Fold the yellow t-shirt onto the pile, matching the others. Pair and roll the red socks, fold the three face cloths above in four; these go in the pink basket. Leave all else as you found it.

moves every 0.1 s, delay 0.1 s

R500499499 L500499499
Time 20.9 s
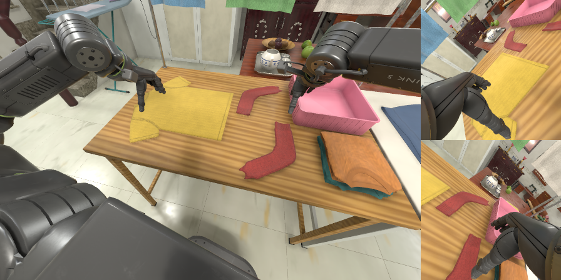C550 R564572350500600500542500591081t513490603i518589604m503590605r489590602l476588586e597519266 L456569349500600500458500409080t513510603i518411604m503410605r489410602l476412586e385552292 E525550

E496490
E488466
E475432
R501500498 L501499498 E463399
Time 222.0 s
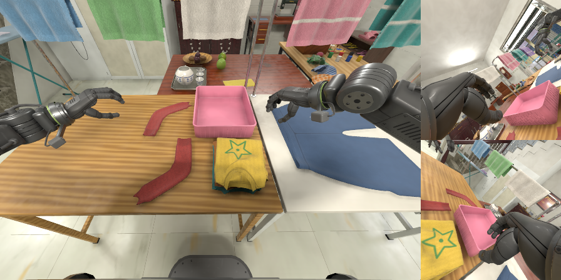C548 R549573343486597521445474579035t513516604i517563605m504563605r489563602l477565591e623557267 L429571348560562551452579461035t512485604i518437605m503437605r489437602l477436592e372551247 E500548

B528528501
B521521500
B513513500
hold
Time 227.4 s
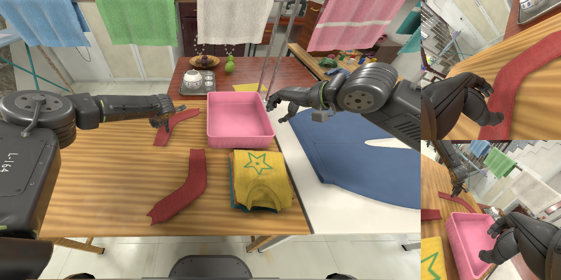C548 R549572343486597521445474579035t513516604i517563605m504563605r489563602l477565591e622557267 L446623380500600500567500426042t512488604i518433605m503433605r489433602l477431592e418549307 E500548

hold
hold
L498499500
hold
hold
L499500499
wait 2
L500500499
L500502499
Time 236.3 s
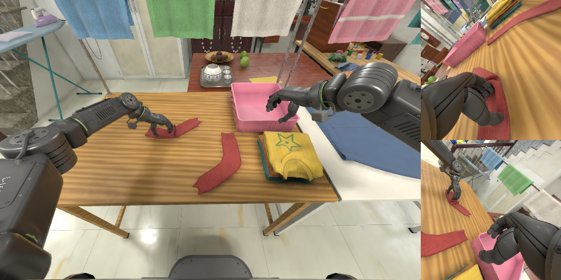C548 R549572343486597521445474579035t513516604i517563605m504563605r489563602l477565591e622557268 L445627376500600500404500471042t512488604i518433605m503433605r489433602l477431592e409566301 E500548

L504500496500519500500
L504500496500519500500t500499500
L504500496500519501500i499499500
L504500497500516501500m500499500
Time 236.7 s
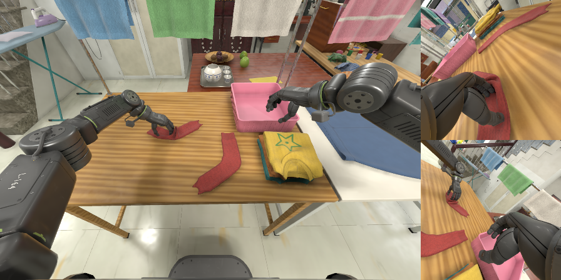C548 R549572343486597521445474579035t513516604i517563605m504563605r489563602l477565591e622557268 L446627375501600500400501491043t512489605i518433606m503433606r489433602l477431592e415567304 E500548

L503500497500513501500
Lm500498500
hold
hold
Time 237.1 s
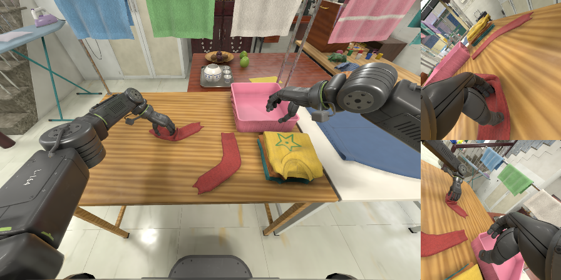C548 R549572343486597521445474579035t513516604i517563605m504563605r489563602l477565591e622557268 L447627375500600500400500504043t513489605i517433606m503433605r489433602l477431592e422567307 E500548

L500500498500501500500t500500499i501500499
hold
hold
Lm501499500
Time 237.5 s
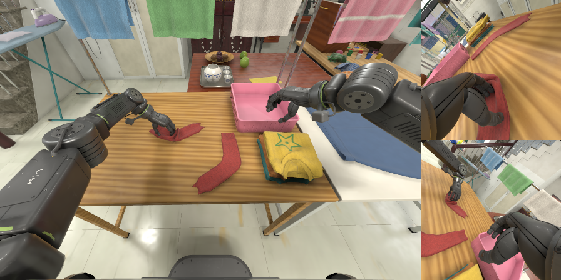C548 R549572343486597521445474579035t513516604i517563605m504563605r489563602l477565591e622557267 L447627375500600500400500505043t513488604i518433605m503432605r489433602l477431592e423567307 E500548

hold
L500497498t500500501i500500501
L500490497500499501500
L501480496e485487498
L502470495500498501500m499501500e479481496
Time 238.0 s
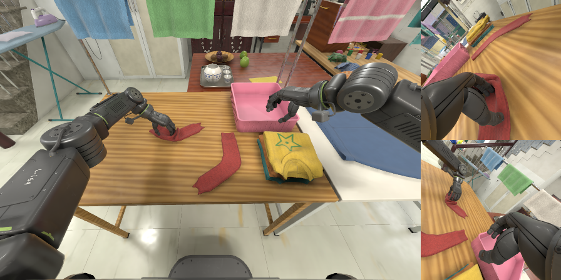C548 R549572343485597521445474579035t513516604i517563605m504563605r489563602l477565591e622557267 L447626375500600500400500505044t513489605i518432606m504432605r489433602l477431592e423567307 E500548

L505465493499497500500e479480495
L510464492e482480495
L516467491
L524470490500498500500
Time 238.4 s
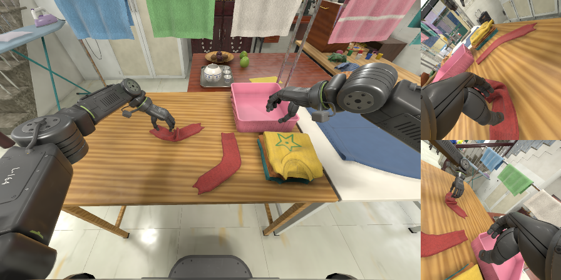C548 R549572343485597521445474579035t513516604i517563605m504563605r489563602l477565591e622557267 L449616373499600500400499502043t513488605i518433606m503433605r489433602l477431592e416561305 E500548

L532473488
L541476486500498500500
L545481485500498499500
L543486487e505491504
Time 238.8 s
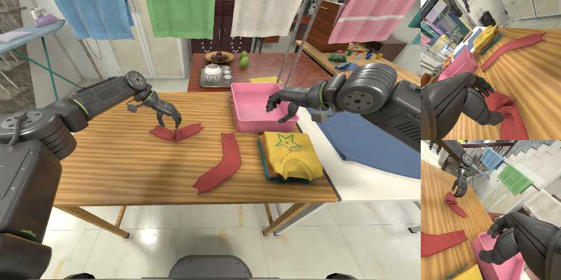C548 R549573343486597521445474579035t513516604i517563605m504563605r489563602l477565591e622557267 L459609370499600500400499500043t513488605i518433606m503433605r489433602l477431592e412557304 E500548

L534491489
L521495493
hold
hold
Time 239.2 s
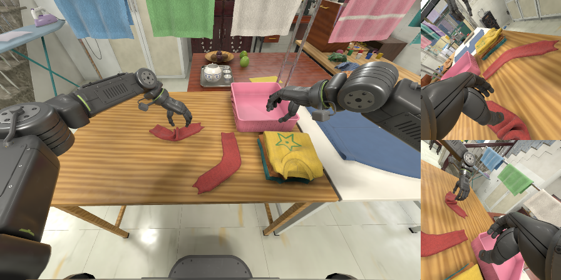C548 R549572343486597521445474579035t513516604i517563605m504563605r489563602l477565591e622557268 L469605367499600500400499499043t513488605i518433606m503433605r489433602l477431592e412553304 E500548

hold
hold
R495502504t500496500i500504500m500505500r500504500l500504500 L496500500500499500500
R489506511501499500500 L491500502
R480512521501499501500 L485501504500498500500
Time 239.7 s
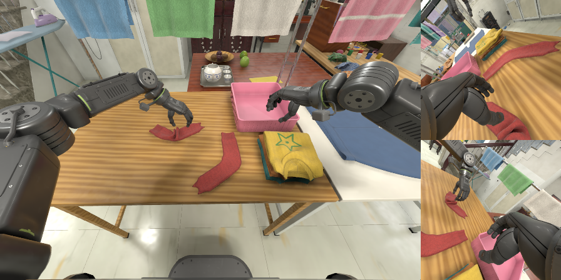C548 R549572343486597521445474579036t513515604i517564605m504564605r489564602l477566591e622557268 L469605367500600500400500499043t513488605i518433606m503433605r489433602l477431592e413553304 E500548

R473517528502499501500m500501500 L480501506
R468520532502499502500r500501500 L477502507500498500500
R466521533502498502500 L476503508500498500500
R465522533503498502500 L477503507501497500500
